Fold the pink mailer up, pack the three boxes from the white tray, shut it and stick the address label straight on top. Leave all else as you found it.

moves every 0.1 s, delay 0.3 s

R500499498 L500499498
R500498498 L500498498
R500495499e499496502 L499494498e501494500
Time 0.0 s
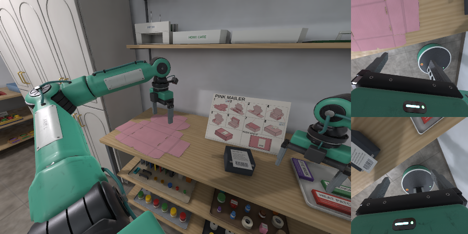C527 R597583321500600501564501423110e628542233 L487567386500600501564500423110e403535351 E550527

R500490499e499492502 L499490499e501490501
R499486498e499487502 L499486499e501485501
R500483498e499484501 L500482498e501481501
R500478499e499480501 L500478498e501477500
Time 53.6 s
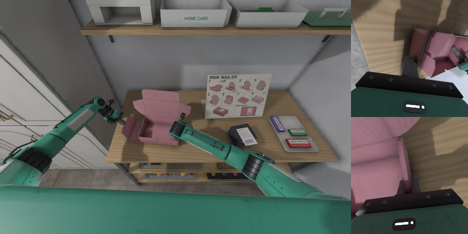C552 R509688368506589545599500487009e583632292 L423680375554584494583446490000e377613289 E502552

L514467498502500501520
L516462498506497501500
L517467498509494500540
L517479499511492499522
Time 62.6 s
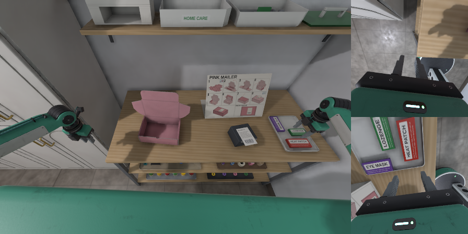C552 R675659350499600500500500400059e647600260 L388656336500600500599500488029e344579256 E502552

hold
hold
hold
hold
L499499499
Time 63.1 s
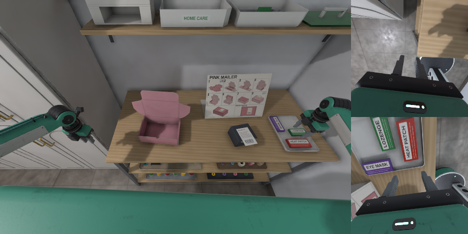C552 R675659350500600500500500400062e647600261 L387656336500600500599500488029e344579256 E502552

L498498499
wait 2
L500500499
hold
B502497500
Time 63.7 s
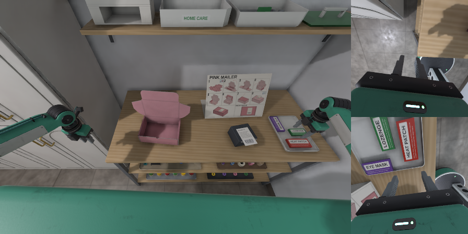C552 R675659350500600500500500400062e647600261 L387656336500600500599500488029e344579256 E502552

B509487500
B518474500
B525462500
B529456500
B529456499
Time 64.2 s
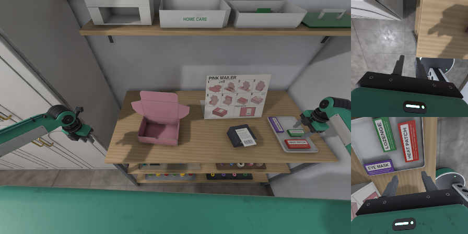C552 R676658351501600500500500400062e648600261 L388657337501600500599499488029e344579257 E502552

B526462499
B519473500
B509486500
hold
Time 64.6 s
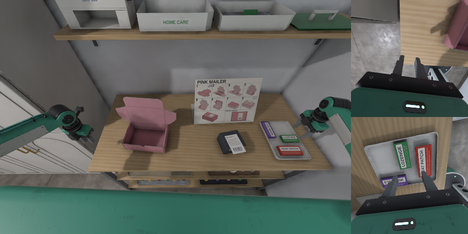C552 R674660350499600499500499400062e643600259 L387656336500600500599500488029e340579254 E502552

hold
hold
hold
hold
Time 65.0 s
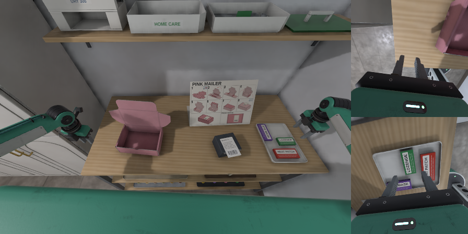C552 R674659349500600500500500400062e647600260 L386656335500600500599500488029e343578256 E502552

hold
hold
hold
hold
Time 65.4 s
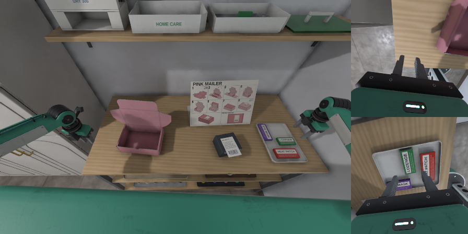C552 R675659350500600500500500400062e647600260 L387656336500600500599500488029e343579256 E502552

R490505481500500500503
R481513464500500500506
R480520460
R484524467
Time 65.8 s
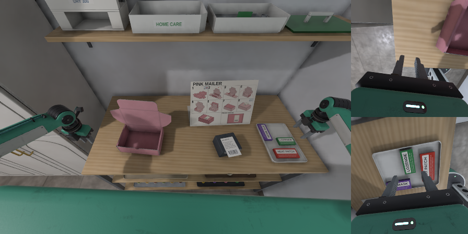C552 R675659349500600500500500400063e648600261 L387656336500600500599500488029e344579256 E502552

R487530476
R490531483
R495520491
R499506496
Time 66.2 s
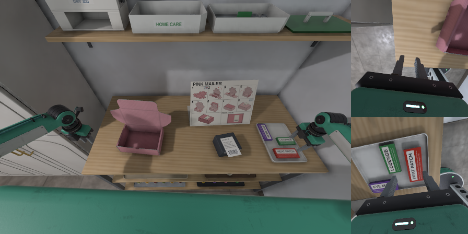C552 R667669335500600500500500400068e651600245 L387656336500600500599500488029e344579257 E502552

hold
hold
hold
hold
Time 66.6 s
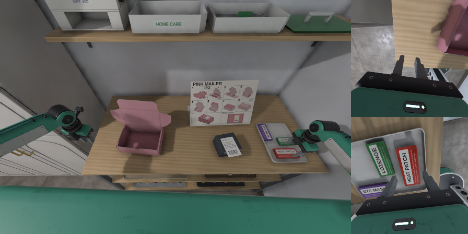C552 R665676331500600500500500400068e650603241 L387656336500600500599500488029e344579256 E502552

R500499499
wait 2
R505505498
R508511497500501500500
R505514497
R502514498
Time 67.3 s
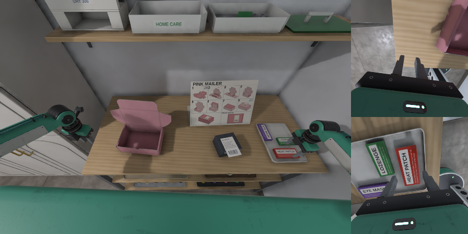C552 R665676331500600500500500400068e650603241 L387656336500600500599500488029e344579257 E502552

R500515499
R500516499
R499515499
R500513499
